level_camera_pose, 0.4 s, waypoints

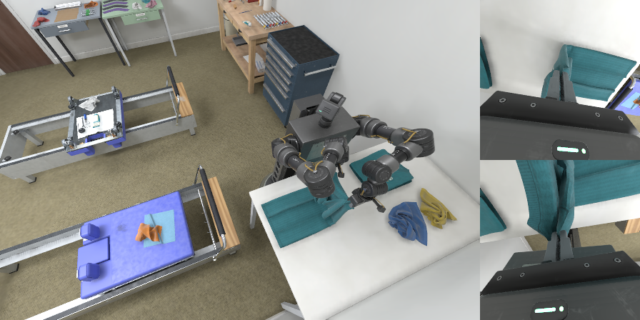R 482 1011 580, 5 99 13, -93 9 -36, 4. L 566 1012 370, 0 100 0, -93 0 -36, 4. Base. Camera 2081, -2 84 54, 100 2 0
R621753395505599513407509464004 L641753343500600500407500464004 B500500500

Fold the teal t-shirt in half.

R621753395506599513408510463003 L643753343500600500407500464004 B500500488
